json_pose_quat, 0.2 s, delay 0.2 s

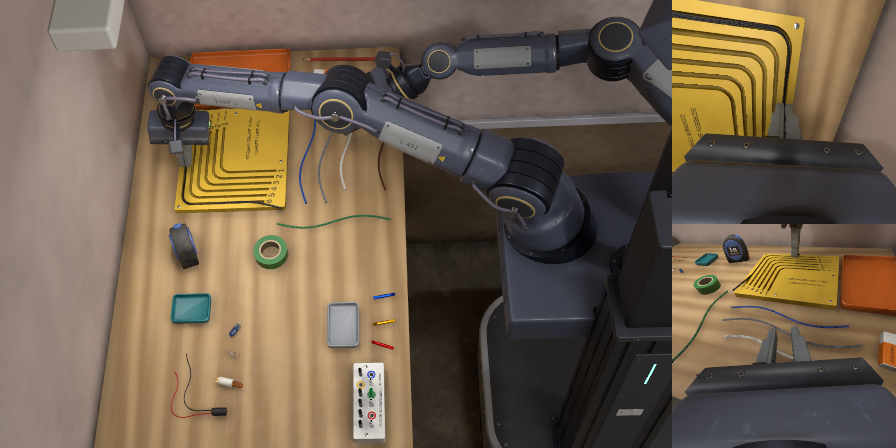R 278 521 896, -28 84 -47, 95 31 0, 20. L 221 836 876, -6 10 -99, -1 99 10, 1. Camera -838 413 2368, 52 7 -85, 1 -100 -8
{"right": {"position": [0.278, 0.521, 0.896], "rotation": [0.418, -0.502, -0.694, -0.303], "gripper": 0.020}, "left": {"position": [0.221, 0.836, 0.876], "rotation": [0.028, 0.007, -0.998, -0.051], "gripper": 0.001}}

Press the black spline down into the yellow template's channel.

{"right": {"position": [0.303, 0.497, 0.894], "rotation": [0.436, -0.475, -0.706, -0.294]}, "left": {"position": [0.224, 0.835, 0.878], "rotation": [0.100, -0.035, -0.992, -0.071], "gripper": 0.000}}
